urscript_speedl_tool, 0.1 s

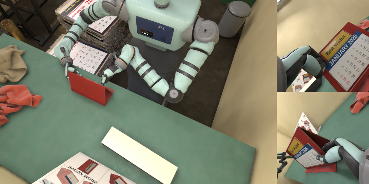R -293 857 498, 91 -2 -41, -39 29 -88, 1, tips 16 32 104, 21 45 105, 4 46 105. L -152 796 425, -41 77 -48, 50 63 59, 0, tips 18 -37 67, 14 -41 105, 5 -37 62. Base. Camera 904, 2 90 44, 100 -2 0

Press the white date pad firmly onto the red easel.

speedl(in_tool([0.000, 0.000, 0.000, 0.00, 0.00, 0.00]), a=5) # right
rq_move(255) # right
set_thumb([0.000, 0.000, 0.000]) # right
set_index([0.000, 0.000, 0.000]) # right
set_middle([0.000, 0.000, 0.000]) # right
speedl(in_tool([-0.008, 0.004, 0.003, 0.00, 0.00, 0.00]), a=5) # left
rq_move(255) # left
set_thumb([0.000, 0.000, 0.000]) # left
set_index([0.000, 0.000, 0.000]) # left
set_middle([0.000, 0.000, 0.000]) # left
set_base([0.000, 0.000, 0.00])
